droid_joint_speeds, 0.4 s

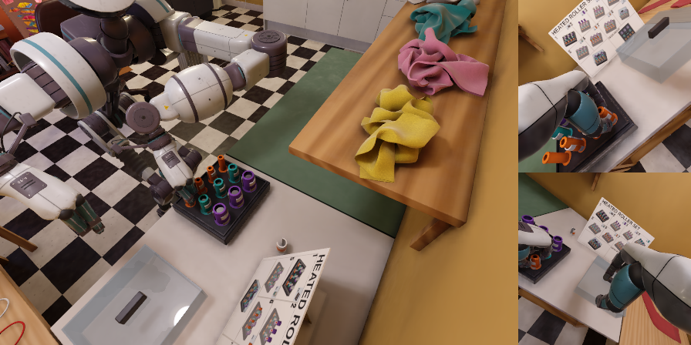R joints -24 75 85 137 83 -81 33, 492 -454 241, 0 0 -100, 100 1 0, 23, tips 21 27 153, 23 88 155, 9 54 92. L joints 125 6 -93 121 50 -95 98, 535 -235 89, 3 1 -100, -96 27 -3, 14, tips 21 -35 153, 23 -83 155, 9 -56 79. Torso joints 289. Base. Camera 960 -480 722, -33 53 -78, 87 50 -3

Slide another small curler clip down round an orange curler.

[-0.10, 0.33, -0.23, -0.04, -0.28, 0.22, 0.05, 0.80, 0.000, 0.000, 0.000, 0.000, 0.000, 0.000, 0.000, 0.000, 0.000, 0.06, 0.04, 0.11, 0.02, 0.11, -0.04, -0.05, 0.82, 0.001, 0.014, 0.000, 0.000, -0.008, 0.000, 0.000, 0.003, 0.011, 0.001, 0.000, 0.000, 0.000]
